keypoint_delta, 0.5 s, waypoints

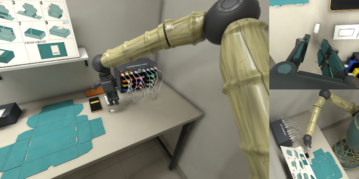R -120 443 542, 17 99 1, -8 1 100, 32. Base. Camera 532, 0 56 83, 100 0 0

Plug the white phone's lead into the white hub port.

R499544499505499502497499501 B500500500
